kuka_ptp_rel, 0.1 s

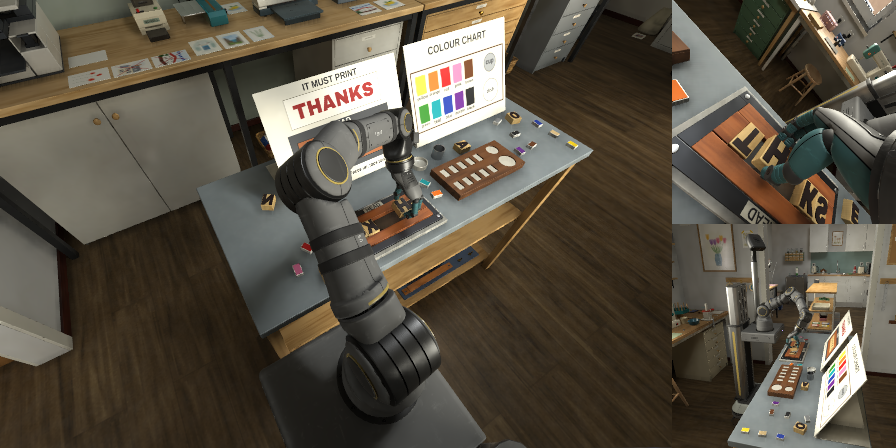R joints -6 57 -64 87 27 82 118, 353 -285 62, 14 1 -99, -99 -2 -14, 38, tips 13 10 105, 18 61 106, 3 61 105. Torso joints 522. Base. Camera 3 121 665, 51 -30 -80, -50 -86 0

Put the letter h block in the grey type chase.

PTP_REL {A1 0.00, A2 0.21, A3 0.20, A4 0.15, A5 0.08, A6 -0.40, A7 -0.08}
GRIP(23.3)
